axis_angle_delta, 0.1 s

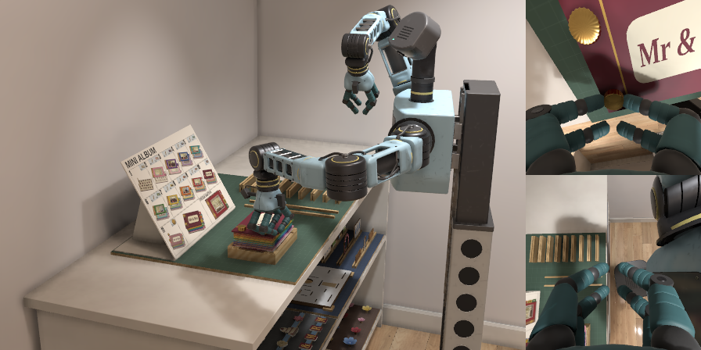R 223 -101 1178, -7 -47 -88, -99 15 0, 11, tips 19 -13 130, 19 14 131, -19 14 131, -19 -14 131. L 415 286 903, -9 4 -99, -45 -89 0, 16, tips 19 16 110, 19 -16 109, -19 -12 107, -19 12 107. Base. Camera 57 2023 1669, 20 -93 -32, -98 -21 0

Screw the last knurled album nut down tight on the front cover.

right position: 0.0 0.0 0.0; rotation: 0.29 -0.33 0.90 0.1; index: 0.0 0.0 0.0; middle: 0.0 -0.1 0.0; ring: 0.0 0.1 0.0
left position: 0.5 0.7 0.0; rotation: 0.00 -0.02 -1.00 20.0; gripper: 0.2; thumb: 0.0 -0.4 -0.2; index: 0.0 0.4 -0.3; middle: 0.0 0.0 0.0; ring: 0.0 0.0 0.0
base: 0.0 0.0 0.0
